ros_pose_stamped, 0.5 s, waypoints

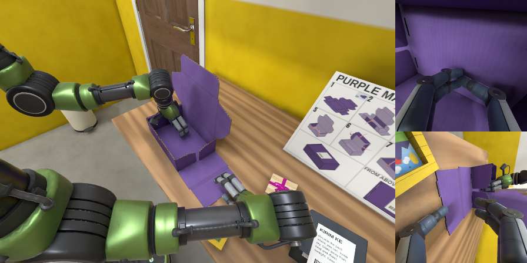R 457 -286 861, 9 87 -48, 5 48 88, 49, tips 0 -33 145, 12 33 147, -12 33 146. L 511 2 835, 16 -41 -90, 6 91 -41, 0, tips 0 1 138, 12 -6 142, -12 -5 142. Base. Camera 247 -448 1371, 42 56 -71, 78 -63 -3
right_pose: {position: {x: 0.4574, y: -0.2856, z: 0.8608}, orientation: {x: 0.048, y: 0.859, z: 0.509, w: 0.026}}
right_gripper: {position: 0.0490}
right_thumb: {thumb_x: 0.0000, thumb_y: -0.0333, thumb_z: 0.1453}
right_index: {index_x: 0.0115, index_y: 0.0330, index_z: 0.1465}
right_middle: {middle_x: -0.0115, middle_y: 0.0326, middle_z: 0.1463}
left_pose: {position: {x: 0.5112, y: 0.0021, z: 0.8353}, orientation: {x: 0.013, y: 0.974, z: -0.211, w: 0.084}}
left_gripper: {position: 0.0000}
left_thumb: {thumb_x: 0.0000, thumb_y: 0.0011, thumb_z: 0.1382}
left_index: {index_x: 0.0115, index_y: -0.0058, index_z: 0.1424}
left_middle: {middle_x: -0.0115, middle_y: -0.0052, middle_z: 0.1423}
base: {forward: 0.0000, left: 0.0000, turn_left: 0.000}

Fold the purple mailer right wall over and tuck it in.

right_pose: {position: {x: 0.4573, y: -0.2818, z: 0.8654}, orientation: {x: 0.048, y: 0.850, z: 0.525, w: 0.027}}
right_gripper: {position: 0.0583}
right_thumb: {thumb_x: 0.0000, thumb_y: -0.0425, thumb_z: 0.1464}
right_index: {index_x: 0.0115, index_y: 0.0326, index_z: 0.1464}
right_middle: {middle_x: -0.0115, middle_y: 0.0322, middle_z: 0.1463}
left_pose: {position: {x: 0.5114, y: 0.0021, z: 0.8336}, orientation: {x: 0.013, y: 0.974, z: -0.211, w: 0.084}}
left_gripper: {position: 0.0154}
left_thumb: {thumb_x: 0.0000, thumb_y: 0.0170, thumb_z: 0.1465}
left_index: {index_x: 0.0115, index_y: -0.0170, index_z: 0.1476}
left_middle: {middle_x: -0.0115, middle_y: -0.0142, middle_z: 0.1463}
base: {forward: 0.0000, left: 0.0000, turn_left: 0.001}
